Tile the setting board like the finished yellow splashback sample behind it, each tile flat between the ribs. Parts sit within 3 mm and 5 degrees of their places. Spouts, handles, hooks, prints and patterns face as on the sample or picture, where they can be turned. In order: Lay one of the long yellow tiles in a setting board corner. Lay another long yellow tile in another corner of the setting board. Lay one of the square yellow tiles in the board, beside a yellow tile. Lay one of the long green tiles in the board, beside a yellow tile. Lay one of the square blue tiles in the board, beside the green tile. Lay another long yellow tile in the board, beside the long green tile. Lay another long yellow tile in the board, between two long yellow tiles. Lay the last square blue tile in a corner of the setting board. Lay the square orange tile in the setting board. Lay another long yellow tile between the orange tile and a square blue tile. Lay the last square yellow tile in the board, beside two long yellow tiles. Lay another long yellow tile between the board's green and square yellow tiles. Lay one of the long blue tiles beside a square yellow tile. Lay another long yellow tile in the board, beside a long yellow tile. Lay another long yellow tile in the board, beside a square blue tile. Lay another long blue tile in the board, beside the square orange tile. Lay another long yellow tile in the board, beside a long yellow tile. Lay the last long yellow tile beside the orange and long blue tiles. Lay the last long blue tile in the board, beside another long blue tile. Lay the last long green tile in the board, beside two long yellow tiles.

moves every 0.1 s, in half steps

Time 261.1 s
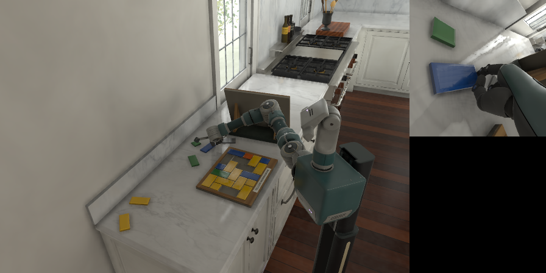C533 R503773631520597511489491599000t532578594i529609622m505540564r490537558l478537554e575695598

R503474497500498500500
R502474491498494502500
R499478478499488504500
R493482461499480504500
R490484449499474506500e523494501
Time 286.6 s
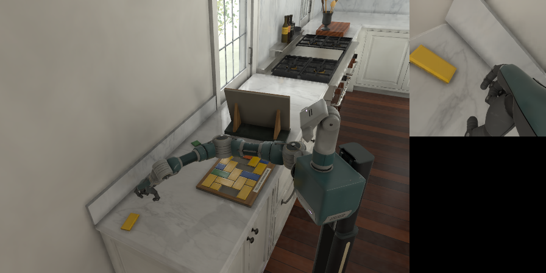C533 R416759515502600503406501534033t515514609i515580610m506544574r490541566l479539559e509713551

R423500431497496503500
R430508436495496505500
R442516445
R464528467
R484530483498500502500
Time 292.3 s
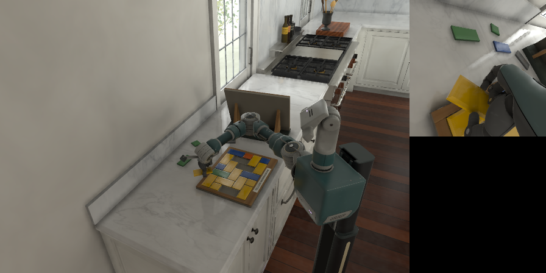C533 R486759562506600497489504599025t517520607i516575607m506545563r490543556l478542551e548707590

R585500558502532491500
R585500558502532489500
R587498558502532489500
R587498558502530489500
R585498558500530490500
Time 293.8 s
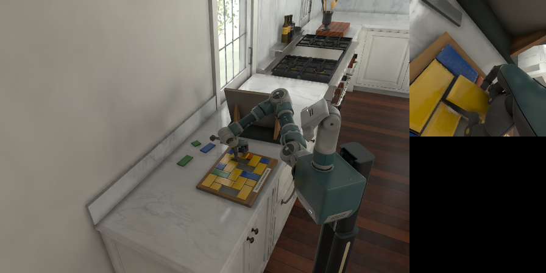C533 R536765597521597488549500587025t517520607i516575607m506545563r490543556l478542551e586680595

hold
hold
hold
R499498496
R497498497
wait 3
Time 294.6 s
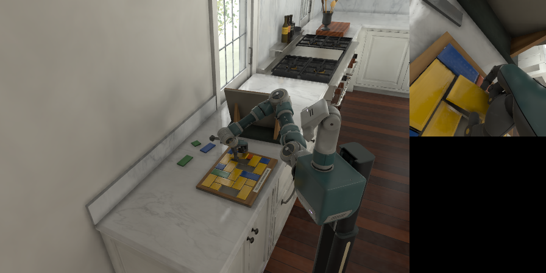C533 R535765597521597488549500587025t517520607i516575607m506545563r490543556l478542551e585680596

R506510501
R511522502
R510524500502502500500
R504518499
R500510500
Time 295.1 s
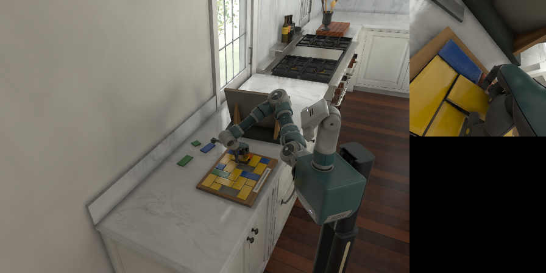C533 R537769597521597488550500587025t517520607i516575607m506545563r490543556l478542551e584680596

R498506500
hold
R500500498
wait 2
Rt500507498i501492498
R500498498t501500500i500499500
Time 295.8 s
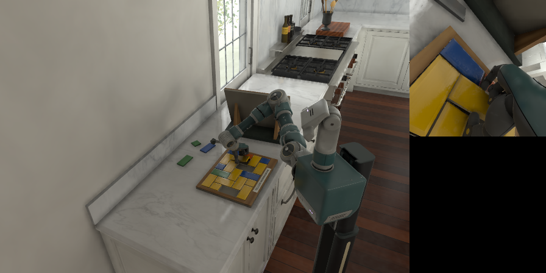C533 R537770597521597488550500587025t516520607i516575607m506545563r490543556l478542551e583681596

R500496498t499499500i500501500
R500494498t499498501i500502500
R500492498t499498501i500502500
R502488498t500497502i499502502m500500501r500500501
R502474500500498500500t500497502i499503503m500499505r500498503l500500503
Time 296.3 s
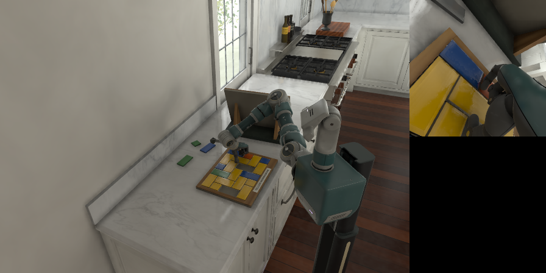C533 R536769597521597488550500587030t515516608i516578608m506545563r490542556l478542551e584680596

R498462500500496500500t500497501m500499506r500498506l501498505
R488456509500488502500m500500506r500499504l500499503
R476460520501478504500m500500506l501498504
R465472528503468505500m500500505r500500502
R460488532503464505500l501499503
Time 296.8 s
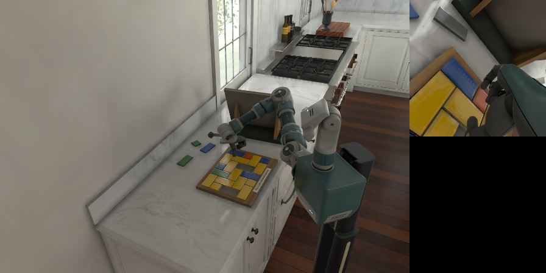C533 R531759602520598492536500593034t516513609i515581611m506544573r490541562l479539557e587677595

R457498535503462505500r500500502e500506502
R457500535502462508500m500500501r500500502l500500502
R459498534502462508500r500500502l500500501
R461498534502462508500r500500502
R459498534500462508500
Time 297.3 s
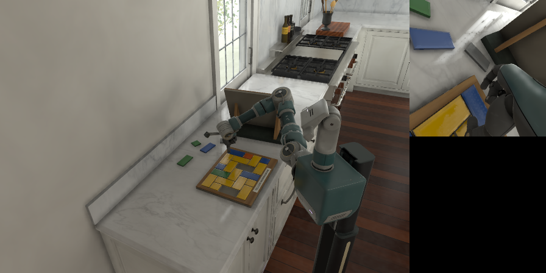C533 R519759612516599500501500600034t516513609i515581611m506544574r490540565l478539560e588677595

R457498535500462508500
R457498535500462510500
R459498534500462510500
R459496536500462508500
R459496536498462509500
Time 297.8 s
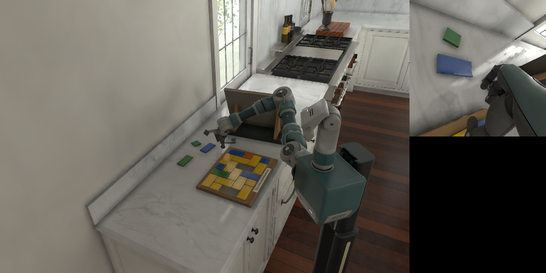C533 R508759621509600503466500594034t516513609i515581611m506544574r490540566l478539560e589677595

R459498536498462509500e499516504
R459498536497464507500
R457498535497462507500
R458498532497462507500
R462502531497466507500
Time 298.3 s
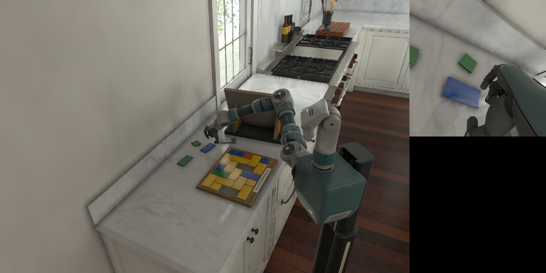C533 R496759631503600502436501577034t516513609i515581611m506544574r490540566l478539560e587681596

R467508528497470505500
R476520520497478505500
R486526511499488504500
R495518503500494502500
hold
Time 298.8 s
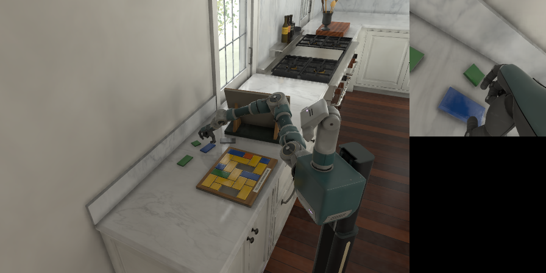C533 R490764637500600500424500565034t516513609i515581611m506544574r490540566l478539560e583685597

R503500495
hold
R502504498
R504526499
R506550499500502500500
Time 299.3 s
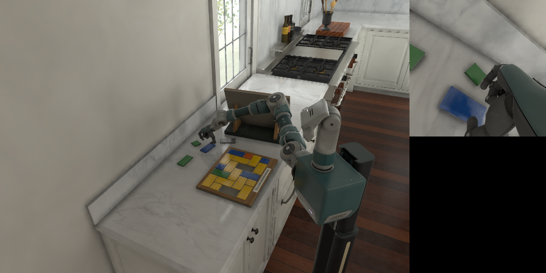C533 R490767636500600500424500564034t516513609i515581611m506544574r490540566l478539560e583686597

R506554499
R504544499
R503528497
R503514497
hold
